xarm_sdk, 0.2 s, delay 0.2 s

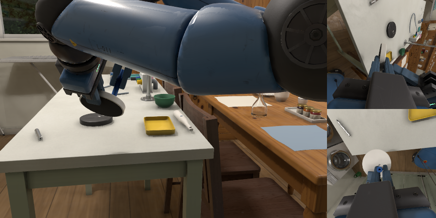R 628 -106 162, 23 30 -93, -82 -45 -35, 11. L 650 -51 143, 34 -68 -65, 6 -67 74, 15. Camera 287 417 266, 39 -88 -26, -91 -41 0
right.set_servo_cartesian([628.4, -105.6, 161.6, -159.4, 8.3, -58.3])
right.set_gripper_position(98)
left.set_servo_cartesian([650.5, -50.9, 142.9, 131.5, -10.9, 17.0])
left.set_gripper_position(134)

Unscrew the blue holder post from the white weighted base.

right.set_servo_cartesian([623.3, -110.4, 158.2, -136.2, -14.8, -22.7])
right.set_gripper_position(0)
left.set_servo_cartesian([648.9, -50.5, 146.3, 130.5, -10.8, 17.2])
left.set_gripper_position(0)
